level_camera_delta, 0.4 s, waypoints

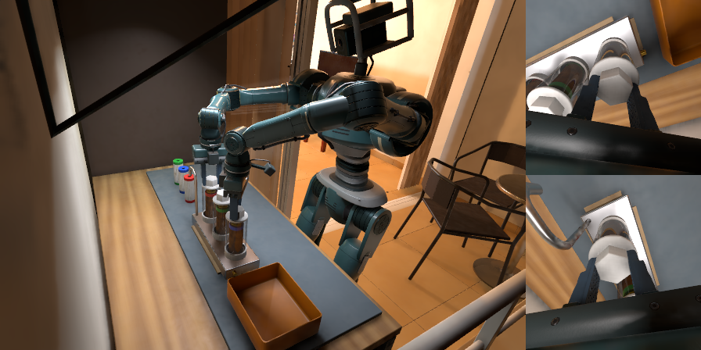R -138 473 895, 0 100 0, 94 0 33, 35. L -45 473 721, -1 100 0, -14 0 -99, 36. Base. Camera 671, 3 44 90, 100 -7 0

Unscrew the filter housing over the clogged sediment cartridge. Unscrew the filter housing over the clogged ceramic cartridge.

R499500500498398499465 L508500502501397498464 B500500500
